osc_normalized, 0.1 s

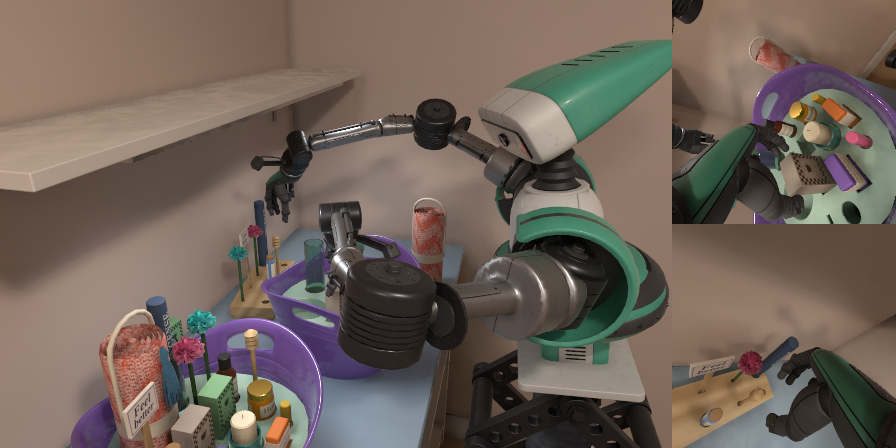R 677 -235 224, 0 0 -100, 76 -65 0, 48, tips 15 15 125, 24 78 126, 6 78 126, -10 40 66, -22 39 60. L 427 31 197, 34 -4 -94, 10 100 -1, 61, tips 15 -9 124, 24 -85 125, 7 -85 125, -10 -41 63, -22 -40 58. Base. Camera 135 889 684, 30 -88 -37, -95 -32 -2

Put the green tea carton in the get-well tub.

[0.000, 0.000, 0.000, 0.000, 0.000, 0.000, 0.00, 0.000, 0.000, 0.000, 0.000, 0.000, 0.000, 0.000, 0.000, 0.000, 0.000, 0.000, 0.000, 0.000, 0.000, 0.000, 0.036, 0.000, 0.031, -0.009, 0.003, 0.021, -0.06, 0.000, 0.000, 0.000, 0.000, 0.000, 0.000, 0.000, 0.000, 0.000, 0.000, 0.000, 0.000, 0.000, 0.000, 0.000, 0.000, 0.000, 0.000]
